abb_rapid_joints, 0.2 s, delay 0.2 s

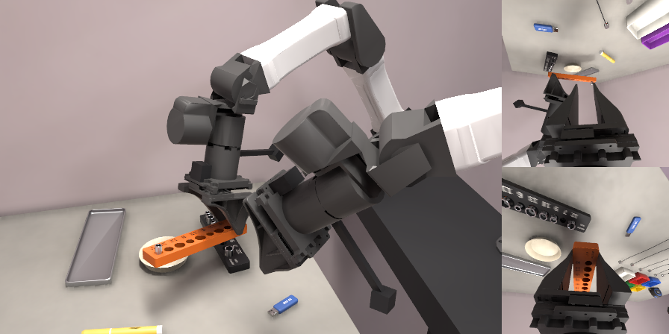R joints 25 35 76 54 82 -5, 457 -98 102, 19 23 -95, -52 85 10, 42. L joints 22 0 114 21 73 -14, 425 113 180, 52 -52 -68, 69 73 -3, 28. Camera 533 616 589, -13 -88 -46, -99 15 0
T_ROB_R: MoveAbsJ [24.6,34.7,75.7,54.0,82.4,-5.2], vmax, fine, tool0;
T_ROB_R: g_MoveTo 41.7;
T_ROB_L: MoveAbsJ [21.7,0.1,113.7,21.1,73.1,-14.0], vmax, fine, tool0;
T_ROB_L: g_MoveTo 27.7;

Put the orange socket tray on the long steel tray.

T_ROB_R: MoveAbsJ [21.2,33.7,78.6,45.8,83.0,13.6], vmax, fine, tool0;
T_ROB_R: g_MoveTo 31.7;
